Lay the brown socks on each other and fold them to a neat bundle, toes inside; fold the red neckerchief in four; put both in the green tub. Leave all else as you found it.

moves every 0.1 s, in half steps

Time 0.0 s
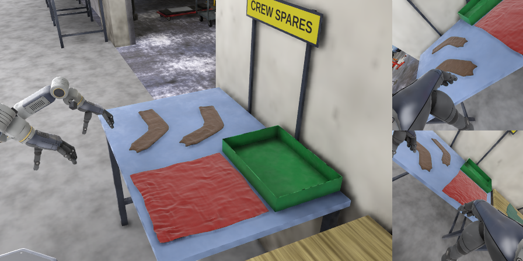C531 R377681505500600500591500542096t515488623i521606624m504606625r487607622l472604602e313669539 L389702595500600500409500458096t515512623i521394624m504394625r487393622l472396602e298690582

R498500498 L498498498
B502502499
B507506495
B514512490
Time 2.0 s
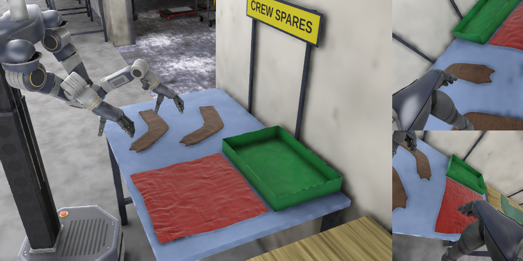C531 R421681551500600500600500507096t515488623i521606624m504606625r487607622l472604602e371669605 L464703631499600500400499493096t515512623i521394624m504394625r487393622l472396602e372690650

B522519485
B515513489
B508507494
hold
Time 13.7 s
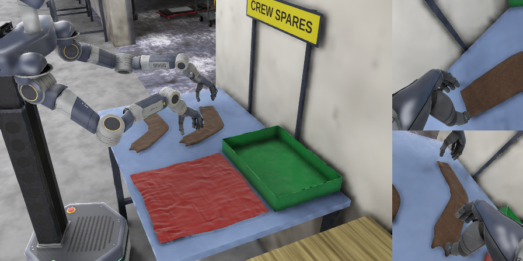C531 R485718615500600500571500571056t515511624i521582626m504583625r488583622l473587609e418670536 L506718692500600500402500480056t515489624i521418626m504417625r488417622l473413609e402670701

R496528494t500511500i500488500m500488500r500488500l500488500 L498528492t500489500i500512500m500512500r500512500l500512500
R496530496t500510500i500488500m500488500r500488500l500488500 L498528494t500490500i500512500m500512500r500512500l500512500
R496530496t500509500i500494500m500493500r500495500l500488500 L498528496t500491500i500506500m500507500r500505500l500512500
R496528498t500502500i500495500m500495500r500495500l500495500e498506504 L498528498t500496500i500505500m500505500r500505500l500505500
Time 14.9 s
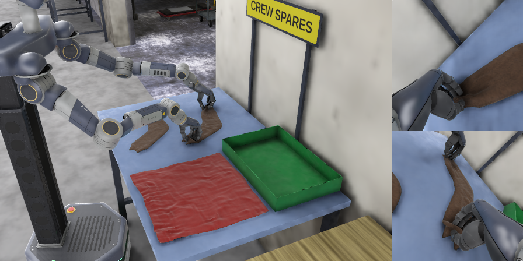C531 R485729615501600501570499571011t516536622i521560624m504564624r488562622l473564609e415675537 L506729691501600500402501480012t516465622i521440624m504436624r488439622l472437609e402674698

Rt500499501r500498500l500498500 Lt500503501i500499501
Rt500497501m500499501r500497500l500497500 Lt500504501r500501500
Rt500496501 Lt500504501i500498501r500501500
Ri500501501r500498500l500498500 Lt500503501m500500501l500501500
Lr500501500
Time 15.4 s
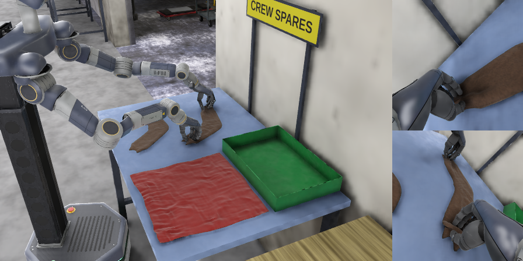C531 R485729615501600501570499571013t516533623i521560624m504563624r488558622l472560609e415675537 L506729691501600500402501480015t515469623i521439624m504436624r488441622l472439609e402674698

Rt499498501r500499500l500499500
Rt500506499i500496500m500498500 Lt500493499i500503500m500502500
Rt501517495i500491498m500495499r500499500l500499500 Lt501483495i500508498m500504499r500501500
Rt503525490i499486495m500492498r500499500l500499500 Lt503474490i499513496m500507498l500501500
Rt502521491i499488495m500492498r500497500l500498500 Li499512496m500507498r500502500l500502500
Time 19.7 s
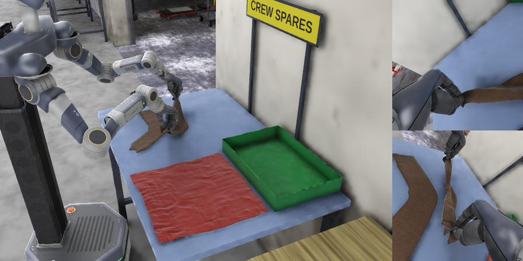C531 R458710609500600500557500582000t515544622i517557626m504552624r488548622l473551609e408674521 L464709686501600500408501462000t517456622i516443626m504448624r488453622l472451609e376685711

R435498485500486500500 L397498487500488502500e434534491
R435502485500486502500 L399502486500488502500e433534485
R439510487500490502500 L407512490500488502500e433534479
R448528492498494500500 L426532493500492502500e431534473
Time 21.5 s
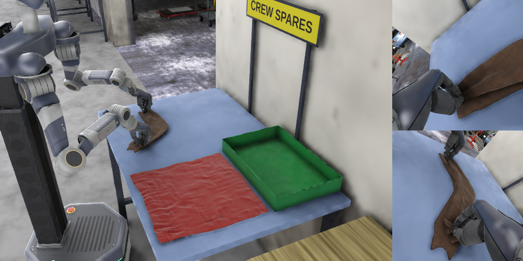C531 R429728606500600500548500588000t515544622i517557626m504552624r488549622l472550609e386688512 L427728683500600500412501453000t517456622i516443626m504448624r488452622l472450609e334693706

R494504490t500485502i503508499m500514501r500516501l499517501 Lt498514501i504492499m500490500r499481500l499482501
R494504490t499481502i502512499m500516501r500517500l500518500 Lt497519502i503489499m500484501r500484500l500482500
R494502490t499480502i502513500m500514501l501512499 Lt497520503i502487500m500486502r500491499
R496502490i502511500m501511501r500506499l501506499 Lt499516501i502489500m500492501r500494500l501494499
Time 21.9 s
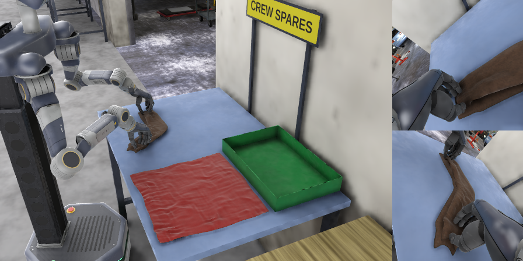C531 R428728604500600500548500588023t515528624i520566625m504566624r487567622l472569610e384688511 L427728683500600500412500453022t515472624i521435625m504434625r487435621l472431610e334693706

R498502494t499492500i502508500m501508501 Lt499511501i502492501m500496501r500496500
Rt500497501i501505501 Lt500507500i501495500
Rt500505500m500503501r500498500l500498500 Lt500498500i500495500
Rt501517497i499494500m499497500 Lt501488499i499501500m500501500r500503500l500504500
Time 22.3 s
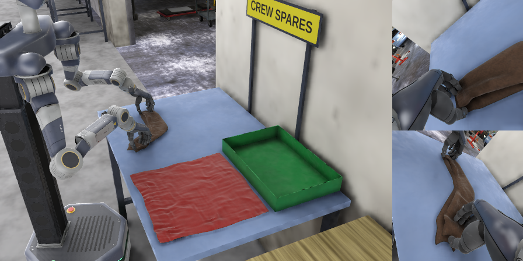C531 R428728603500600500548500588033t515524624i522572625m505572625r487568622l472570609e383687511 L427728683500600500412500453036t514480624i522427625m504431625r487431622l472429609e335693706

Rt502527493i499488498m499493499 Lt502478496i499508499m500504499
Rt503528490i499486496m500492498 Lt503471492i499514498m500507498
Rt502517494m500494499r500498500l500498500 Lt503476491i499513497m500508497r500502500
R498494498t501505498i500496499m500498500r500499500l500499500 L498492500t501488495i499507498m500504498r500501500e506496508
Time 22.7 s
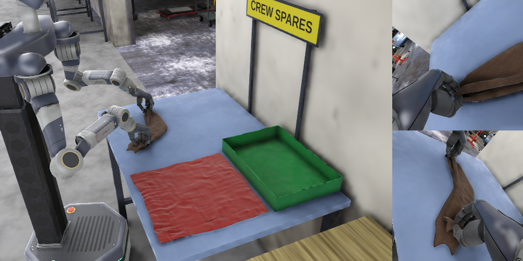C531 R428728604500600500548500588000t517548618i521562623m504564623r487566622l472568609e383687511 L427728683500600500412500453001t517454618i521437623m504437623r487435622l472433609e335693706

R498480498t499491503i500502501m500504501r500503500l500503500 L498476500t499505502i500499500m500498500r500497500l500497500e515486523
R502466504t498477506i500510502m500509502r500508500l500508500 L496458502500504500500t498519506i500493502m500492502r500494500l500494500e518476533
R509458514t498472506i500513502m500511502r500510500l500510500 L492444510500512500500t498524506i501491502m500491502r500493500l500493500e507470532
R515460521 L491440516500518500500t499520504i500492502r500495500e493468530
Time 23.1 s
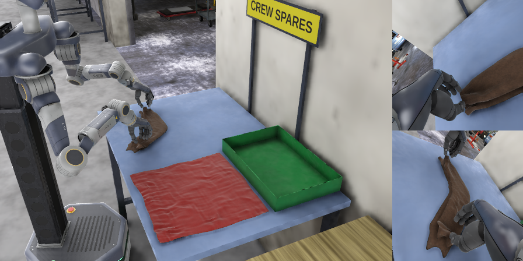C531 R429722605500600500548500588027t515529623i521570625m504572625r487572622l472575609e387686511 L427720684500600500410500457022t515468623i521432625m504431625r487430622l472428609e337688712

R517466525 L489446521500520500500
R517474523 L489456519500520500500t500504500
R515482517 L491468514500516500500
R509488512 L492480508500510500500
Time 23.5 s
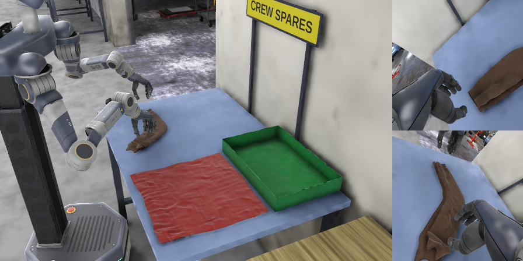C531 R433716610500600499548501588042t515519624i521575625m504575625r487576622l472578609e395684516 L425710689500600500404500471035t515479624i521428626m504428625r487427622l472426609e333682718

hold
hold
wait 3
R500500498 L498500500
R500502498
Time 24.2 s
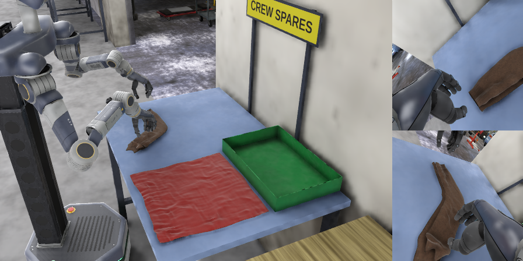C531 R434716610500600500548500588042t515519624i521575625m504575625r487576622l472578609e396683516 L424710689500600500404500472036t515479624i521428626m504428625r487427622l472426609e333681718

hold
L498500498500502500500
hold
R496500498 L498498500
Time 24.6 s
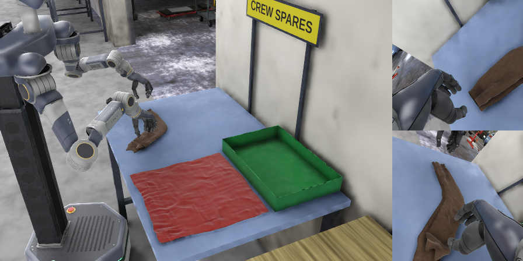C531 R434716610500600500548500588042t515519624i521575625m504575625r487576622l472578609e396683516 L424710689500600500404500473036t515479624i521428626m504428625r487427622l472426609e332681718

R492516496500504500500 L498496502500504500500
R486536497500508500500 L498496502500512500500
R486544497502508500500 L498494504500522500500
R492546498e476516497 L498492508500530498500
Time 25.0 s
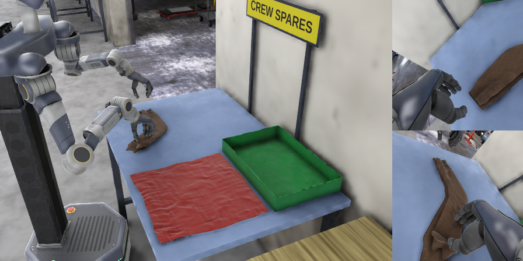C531 R432723610499600500552500585042t515519624i521575625m504575625r487576622l472578609e391687516 L424709690499600500402499482036t515479624i521428626m504428625r487427622l472426609e331678720

R496540498500502498500 L496492508500526498500
R498530498 L498494504500518500500
R498516498 L498496502
hold
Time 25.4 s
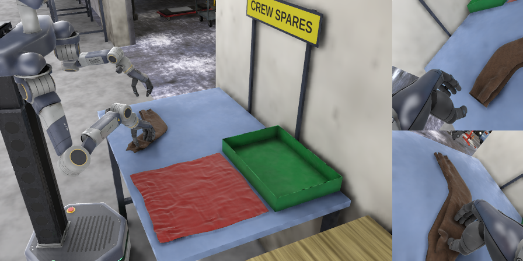C531 R431728610501600501553499585042t514518624i521575625m504575625r487576622l472578609e388689516 L424708691500600500400500496036t515479624i521428626m504428625r487427622l472426609e328674722

hold
Rt501500500
Rt501504500i500498500m500497500r500497500l500496500
Rt501505500i500496500m500495500r500495500l500495500
Rr500495500l500495500
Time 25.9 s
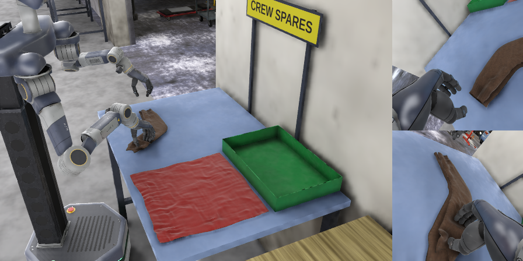C531 R431728610501600500553499585038t515520624i521573625m504572625r487573622l472574609e388689516 L424708691500600500400500496036t515479624i521428626m504428625r487427622l472426609e328674721

Ri500496500m500496500r500495500l500495500
Rt500504500i500496500m500496500r500495500l500495500
Rt500504500i500496500m500496500r500495500l501495500
Rt500505500i500496500m500496500r500495500l501495500
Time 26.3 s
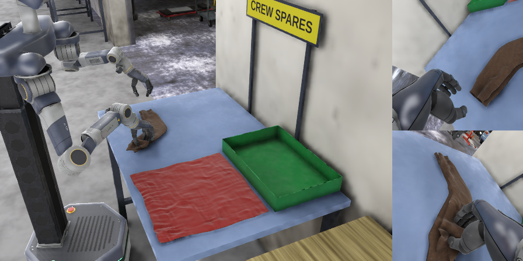C531 R431728610501600500553499585032t514521624i521568625m504568625r487567622l472568609e388689516 L424708691500600500400500496036t515479624i521428626m504428625r487427622l472426609e328674721

Ri500496500m500496500r500495500l500495500
Rt501505500i500496500m500496500r500495500l500495500
Rt501506500i500496501m500496501r500495500l500495500
Rt501506500i500496501m500496501r500495500l500495500
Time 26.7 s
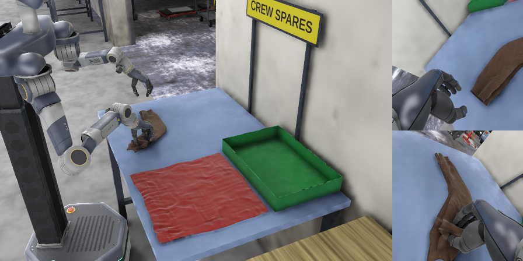C531 R431728610501600500553499585024t515524625i521564626m504563625r487561622l472562609e388689516 L424708691500600500400500496036t515479624i521428626m504428625r487427622l472426609e328674721

Rt501506500i500495500m500496500r500495500l500495500
Rt500506500i500493500m500495500r500495500l500495500
Rt500506500i500493500m500495500r500495500l500495500
Rt500507500i500494500m500495501r500494500l500495500
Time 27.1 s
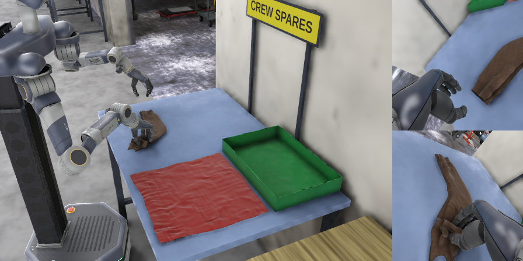C531 R431728610501600501553499585013t515529625i521557626m504558625r487555622l472556609e388689516 L424708691500600500400500496036t515479624i521428626m504428625r487427622l472426609e328674721

Rt500507499i500493499m500495500r500494500l500495500
Rt500508499i500493499m500495500r500494500l500494500
Rt500508499i500493499m500494499r500495500
Rt500502500i500494499m500495500
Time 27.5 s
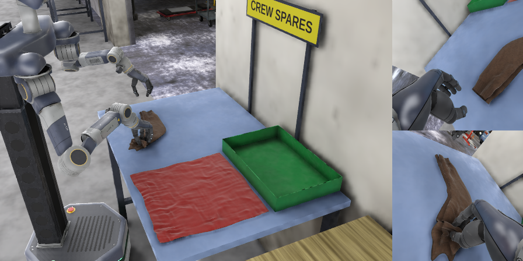C531 R431728610501600501553499585004t515533625i521552626m504552625r487548622l472550609e388689516 L424708691500600500400500496036t515479624i521428626m504428625r487427622l472426609e328674721

Rm500495500
Ri500495498m500495499
Rt501517495i499492497m500497498
Rt503531488i498485493m501494496
Rt505541480i498479490m501492494
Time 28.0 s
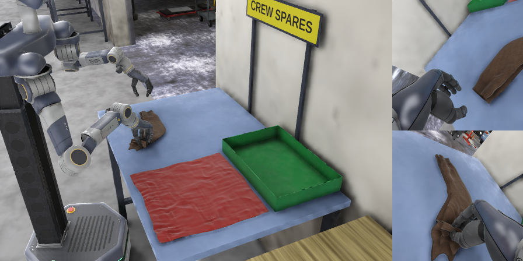C531 R431728610501600500553499585002t515534625i522550626m504550625r487547622l472549609e388689516 L424708691500600500400500496036t515479624i521428626m504428625r487427622l472426609e328674722

R498508498i497479490m501491495
R500488504500496502500i495480490 L500498500500504500500
R503464512500494502500i497478489 L500498502500510500500
R509444524500486500500 L498494504500516500500e492478510
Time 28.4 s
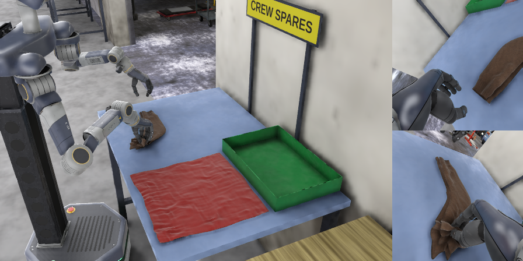C531 R432725611499600500551500586000t515537624i522551626m504550625r487547622l472549609e392688517 L424708691500600500400500500036t515479624i521428626m504428625r487427622l472426609e328673722

R514434535500478498500m501490495 L496492506500522498500
R520436543500472500500 L496492506500526500500
R524444547500470500500 L496494508500530500500
R524460551502468500500 L496492508500532500500
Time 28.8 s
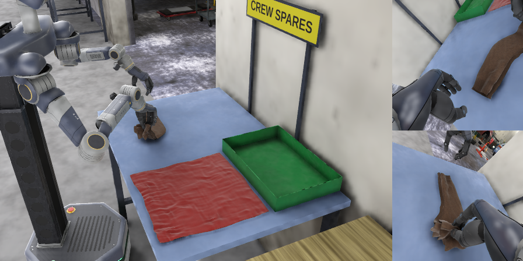C531 R436711620500600499533501594000t516537624i522551626m506550625r487547622l472549609e407678524 L424706693500600500402500519036t515479624i521428626m504428625r487427622l472426609e326667725

R522476553504468500500 L496492508500532500500
R522488553506468498500 L496492506500532500500
R520496553506468498500 L496490508500530500500
R518502553506468500500e530482553 L498490506500530500500
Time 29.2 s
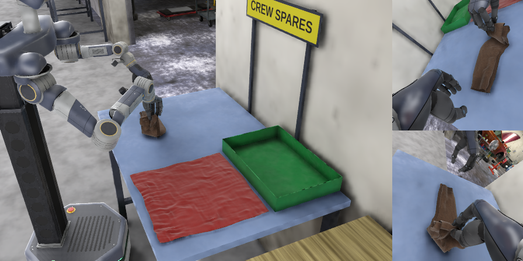C531 R442708633500600502508498600000t516537624i522551626m506550625r487547622l472549609e416673535 L423705695499600500409500542036t515479624i521428626m504428625r487427622l472426609e327663727

R514504553506468500500 L498492506500532498500e512488509
R504510554506470500500 L496492508500532498500
R494518552506472500500 L496490508502532500500
R484528551506474500500 L496490506502532500500
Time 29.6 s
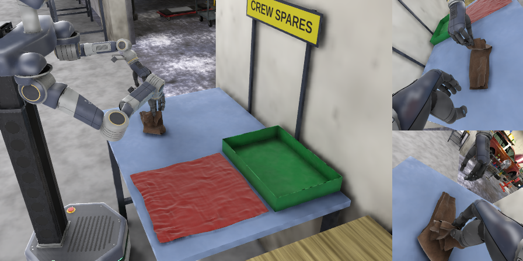C531 R443711645498600506485494599000t516537624i522551626m506550625r487547622l472549609e420671547 L423703697500600500422500563036t515479624i521428626m504428625r487427622l472426609e330661728

R480532549506476500500 L496492506500530500500
R480532547504476500500 L498492506500528500500
R482532545504478500500 L498494506500526500500
R485536531504486500500 L498496504500518500500
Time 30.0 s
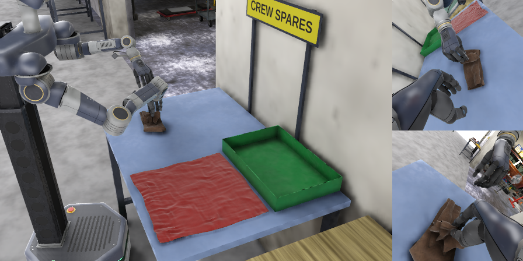C531 R439718657496600509467490594000t516537624i522551626m506550625r487547622l472549609e419673560 L423701699500600500438500579036t515479624i521428626m504428625r487427622l472426609e334661730

R491536514 L496496500500512500500
R494522502
L498498498
hold
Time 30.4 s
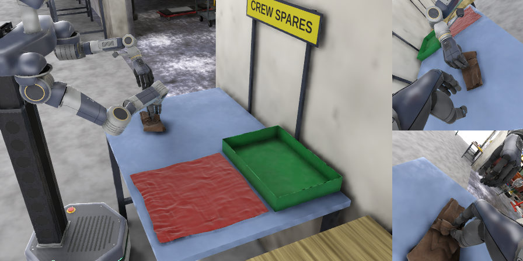C531 R438723659496599510465489593000t516537624i522551626m506550625r487547622l472549609e418675562 L423701699500600500443501582036t515479624i521428626m504428625r487427622l472426609e335661730

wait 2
Rt504536482
Rt503530486i498483492m498494496r500504500l499503501
Rt501509495i499500498m498507499r500511500l498513501
Rt499489500i500516500m498516500r499521500l499520501
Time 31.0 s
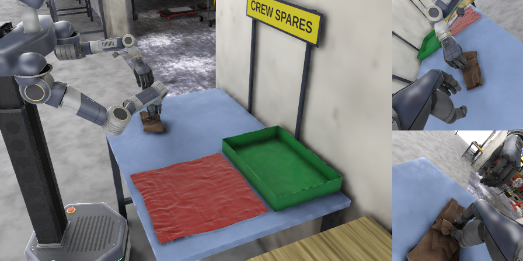C531 R438723659496599510465490593000t515538624i520553626m505551625r487549622l471551610e418675562 L423701699500600500443501582036t515479624i521428626m504428625r487427622l472426609e335661730

Rt500482501i501519499m499520501r500521500l501518500
Rt500479502i501519499m500518501l502512499
Rt500488501i500510499m500509500r501508500l502507499
Rt500497500i500502500l501505499
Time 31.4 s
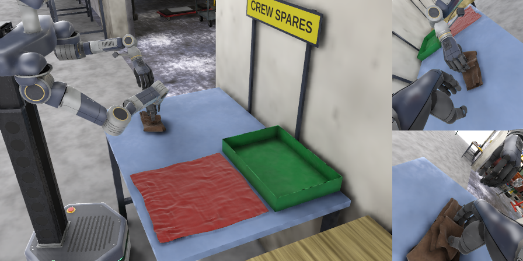C531 R438723659496599510465490593038t515520624i521574625m504573625r487571622l472572610e418675562 L423701699500600500443501582036t515479624i521428626m504428625r487427622l472426609e335661730

hold
Rm500499500
hold
hold
R498474498t500498500i500502500m500502500r500502500l500502500e510484500 L501498488e508492506
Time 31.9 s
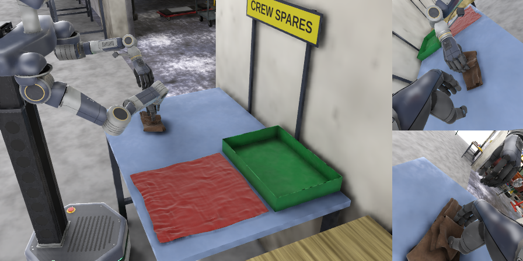C531 R438723659496599510465490593036t515521624i521572625m504572625r488573622l473575609e418675562 L423701699500600500443501582036t515479624i521428626m504428625r487427622l472426609e335661730

R500448496e516474493 L507498478
R505430480500506500500e517472477 L514500459502504500500
R510426460498512500500 L523504441502508500500
R517446429496520500500 L527506427500512500500
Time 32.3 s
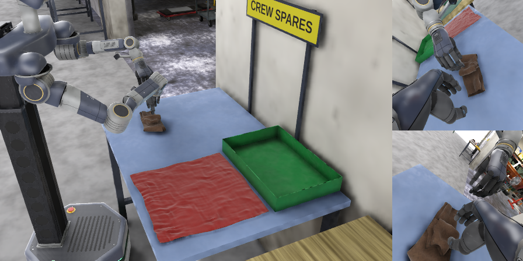C531 R439710655497600509469490595040t515519624i521574625m504574625r488575622l472577609e421669556 L427702691500600500445500583036t515479624i521428626m504428625r487427622l472426609e341660731

R526474407496530498500 L528508419500516500500
R527490399496532498500e482510409 L528510417500518500500e572502501
R527490399496532500500e478504415 L528510419500520500500e576500497
R527490399494532500500e472504421 L528510421500520498500e578504491
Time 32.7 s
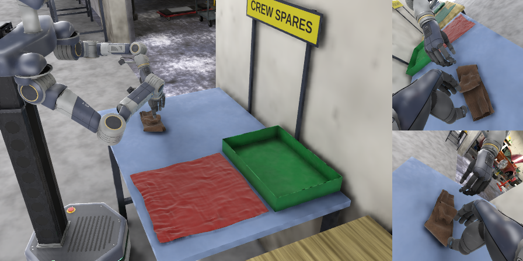C531 R446706633500600507493493599040t515519624i521574625m504574625r488575622l472577609e418671536 L434704673499600500457499590036t515479624i521428626m504428625r487427622l472426609e356660731

R527490399494532500500e469504427 L528510419498518498500e577506485
R527492399494532500500e465502432 L528510419500518500500e579504480
R527492399496532502500e463500438 L528510419500518500500e581504474
R528490401496532502500e463500444 L528508421500518498500e577504471
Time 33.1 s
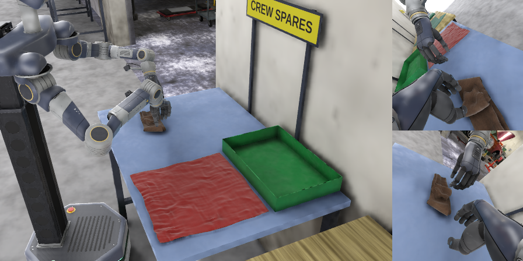C531 R453704611500600503518497598040t515519624i521574625m504574625r488575622l472577609e409672520 L440707656499600500470500595036t515479624i521428626m504428625r487427622l472426609e374661727

R526490409494530500500e468498451 L525508427500516498500e571502467
R521492427496522500500e474496465 L519506443500512500500
R512494449498516500500 L514504459500510500500
R505498474498508500500 L505502480
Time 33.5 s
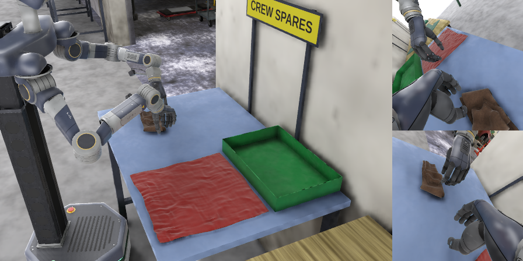C531 R457702594500600501535499594040t515519624i521574625m504574625r488575622l472577609e403671512 L445708642499600501480499598036t515479624i521428626m504428625r487427622l472426609e387661721

R500498492498502500500
R498498502
hold
hold
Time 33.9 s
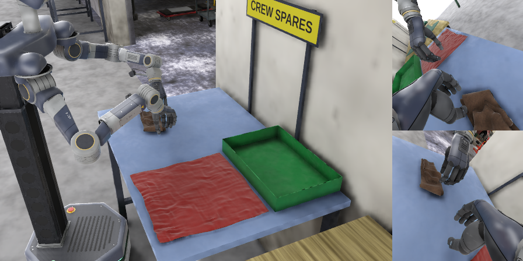C531 R458702593500600500536500593040t515519624i521574625m504574625r488575622l472577609e403671511 L445709642500600500481500598036t515479624i521428626m504428625r487427622l472426609e387661720

hold
R498500494500506500500 L496516494500506500500
R497500488500514500500 L491538488500510500500
R495498482500522500500 L487554485500514500500
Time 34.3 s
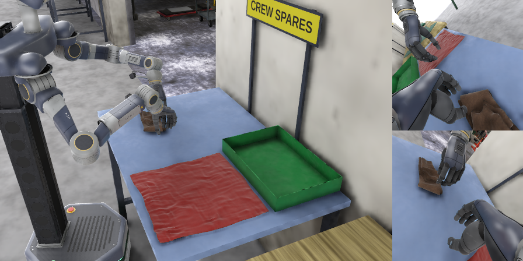C531 R458702592500600500541500591040t515519624i521574625m504574625r488575622l472577609e401672510 L445713641499600500485500599036t515479624i521428626m504428625r487427622l472426609e388664719

R493500474500532500500 L487562483500516498500e505528482
R493500470500536500500 L491558486500512498500e503524484
R493500472500534500500 L496546494500506500500e499520488
R495500480500526500500 L498534500
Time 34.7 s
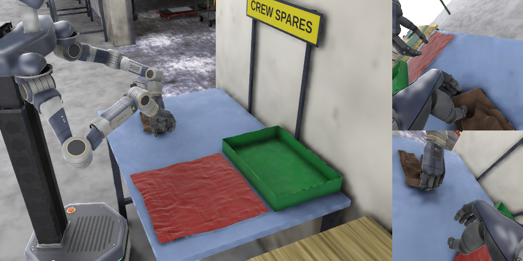C531 R457702587500600500560500580040t515519624i521574625m504574625r488575622l472577609e396674507 L443724638500600500493500600036t515479624i521428626m504428625r487427622l472426609e388669716

R495500488500516500500 L498524502
R496500494500508500500 L498514502
hold
Lt500501501
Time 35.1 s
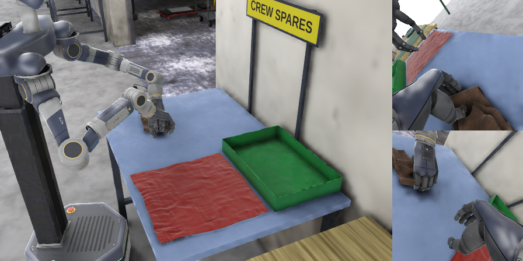C531 R456703585500600500569500573040t515519624i521574625m504574625r488575622l472577609e394675506 L443728638500600500494500600035t515478624i521428626m504428625r487427622l472426609e388671715

hold
hold
hold
R500498500 Lt501502501
R500498502
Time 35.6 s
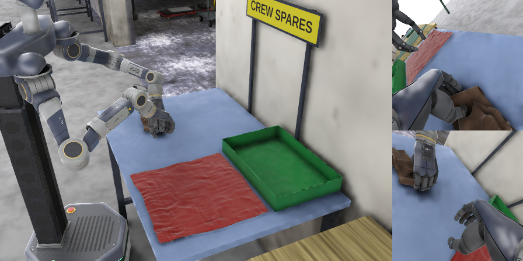C531 R456703585500600500569500573040t515519624i521574625m504574625r488575622l472577609e394675506 L443728638500600501494499600035t515478624i521428626m504428625r487427622l472426609e388670715

hold
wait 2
Lt500495500i500507500m500505500r500505500l501505500
hold
Lt500495500i500507500m500505500r500505500l500505500
